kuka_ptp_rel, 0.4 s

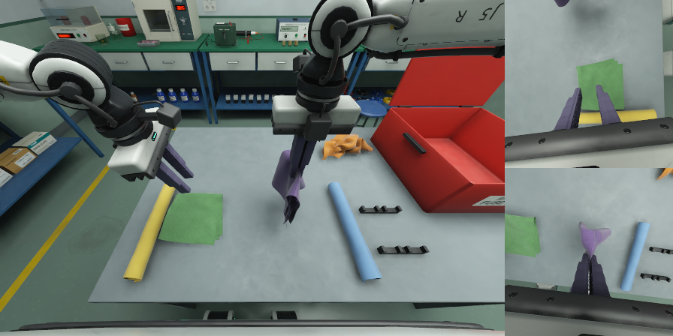R joints 121 30 -106 107 -64 83 72, 401 -100 1007, 0 0 -100, 0 -100 0, 4. L joints 130 49 -122 124 -72 64 -23, 399 163 971, 14 -17 -98, -99 -2 -13, 30. Torso joints 331. Base. Head 0 48. Camera 149 0 1298, 67 0 -74, 0 -100 0

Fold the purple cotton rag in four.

R: PTP_REL {A1 0.83, A2 4.39, A3 -0.18, A4 3.26, A5 -0.33, A6 0.84, A7 -0.87}
R: GRIP(2.1)
L: PTP_REL {A1 0.02, A2 -0.04, A3 0.02, A4 0.02, A5 0.00, A6 0.00, A7 0.06}
